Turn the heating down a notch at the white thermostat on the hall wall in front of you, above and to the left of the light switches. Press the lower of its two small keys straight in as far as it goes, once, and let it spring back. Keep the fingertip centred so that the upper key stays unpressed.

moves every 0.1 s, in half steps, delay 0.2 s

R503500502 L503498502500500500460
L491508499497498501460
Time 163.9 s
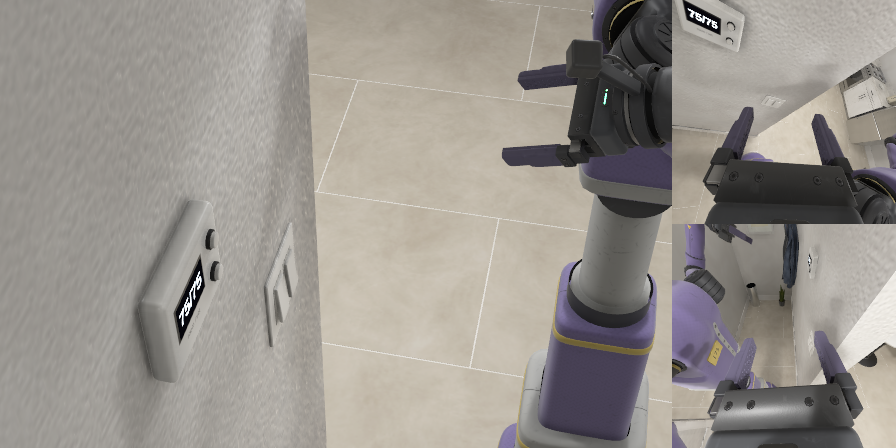C544 R530653567478527406403489520068e566689617 L535658447418541540525462589068e601686434

L475520494495498504460
L455536489491496506500
L435548483489492507460
L426554483486490508462
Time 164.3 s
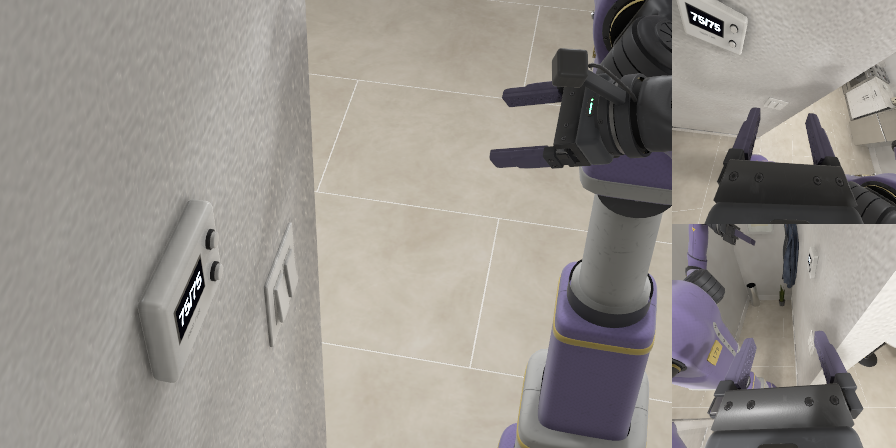C544 R530653567478527406403489520068e566689617 L529662446416540537524466591038e601688434

R504498500 L423554483485490509500
L423554483485492509500
L425552484486492508500e469500490
L422550485486490508500e465498488
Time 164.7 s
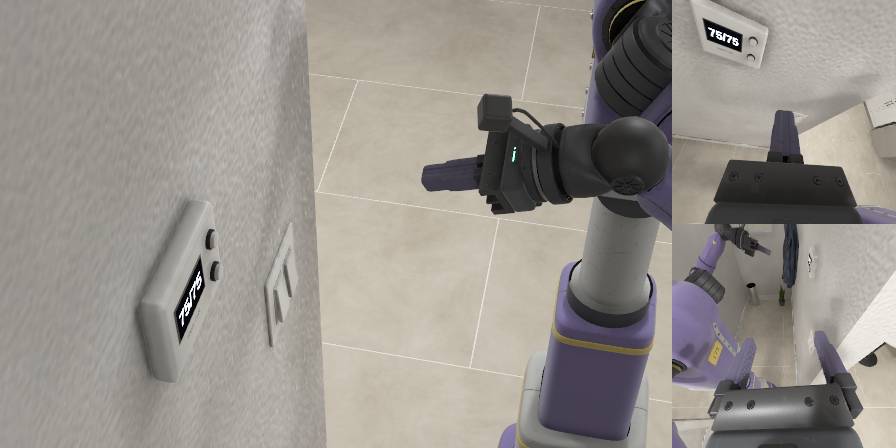C544 R530653567478527406403489520068e566689617 L511674442412538528520477595000e597690433

L421550487485490509500e461492487
L421550487485490509500e456488487
L421548487485490509500e449484487
L426544490486490508500e445482490
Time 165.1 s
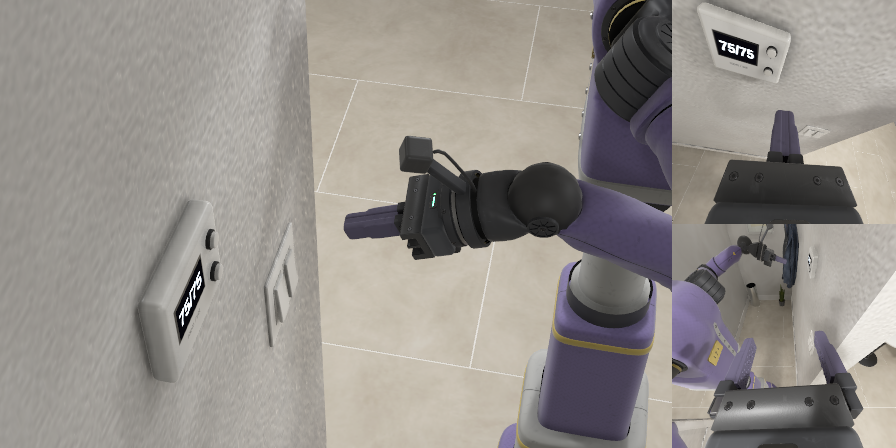C544 R530653567478527406403489520068e566689617 L493686439408535518515488598000e589689431

L434538492487492506500e446482492
L448528493490494505500
L464518497492496505500
L479510499
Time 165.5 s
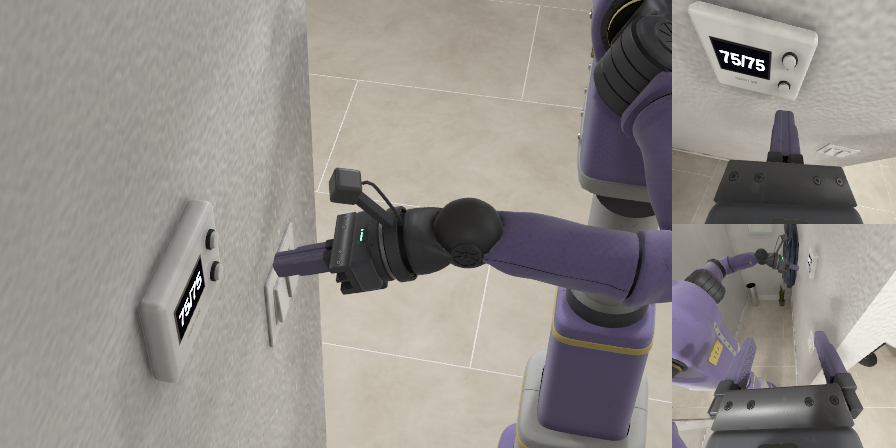C544 R530653567478527406403489520068e566689617 L477695436406532510510498599000e578685429

L491504499499498502500
L498500499499498502500
L502498501
L503498502
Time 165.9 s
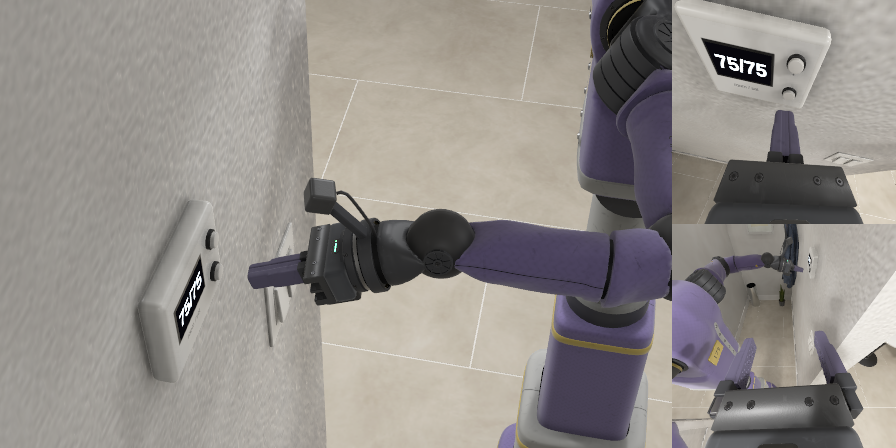C544 R530653567478527406403489520068e566689618 L473696436405530508509500600000e575684429

hold
hold
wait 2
L508496503
hold
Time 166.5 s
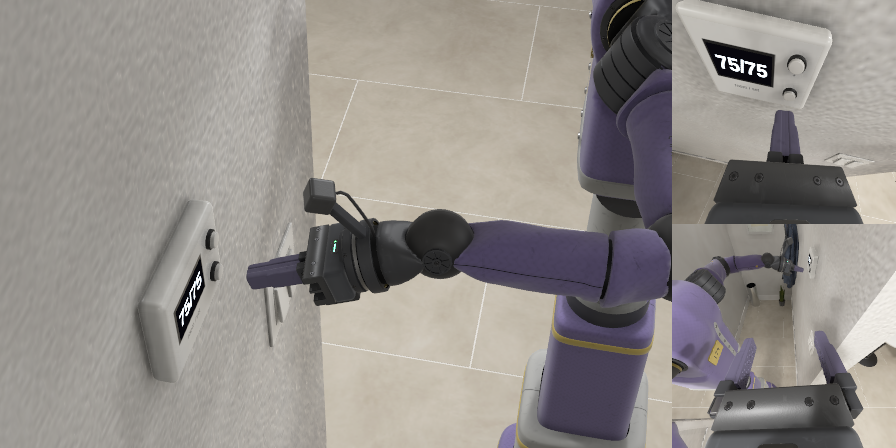C544 R530653567478527406403489520068e566689617 L473696436405530508509500600000e575684429

hold
hold
L497498505
L488498509
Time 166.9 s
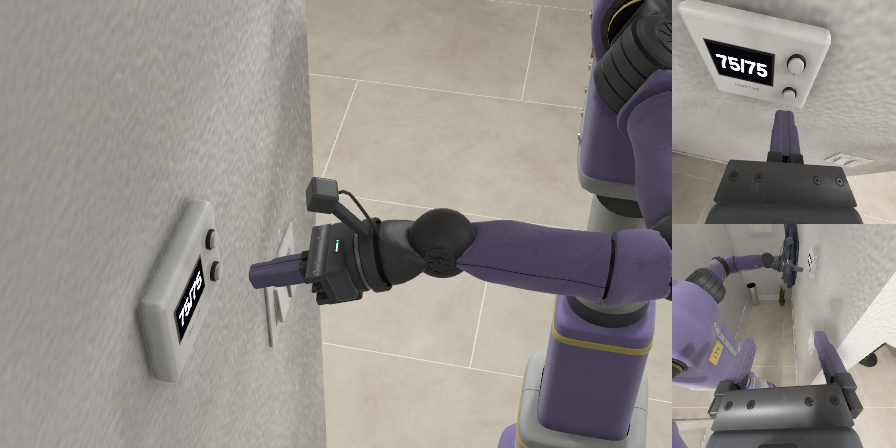C544 R530653567478527406403489520068e566689617 L474696436405530508508500600000e575684429

L485498509
L489498507
L491498506
L495498504
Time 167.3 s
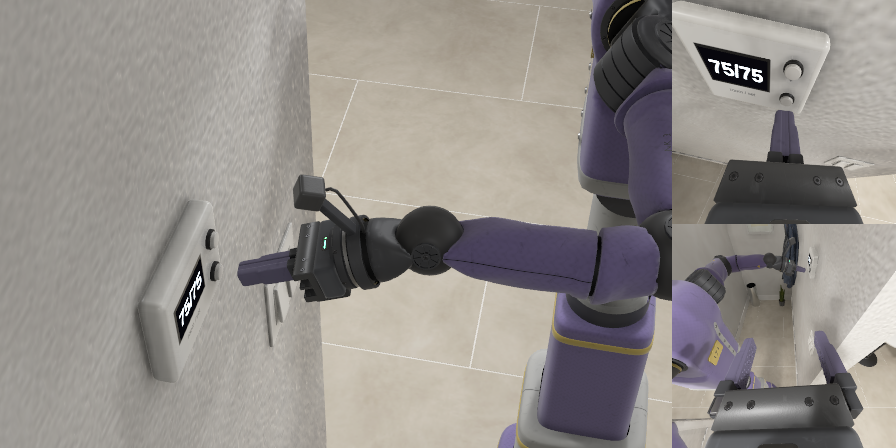C544 R530653567478527406403489520068e566689617 L471696437405531508509500600000e573683429

L498498503
L498498503
L498498503
hold
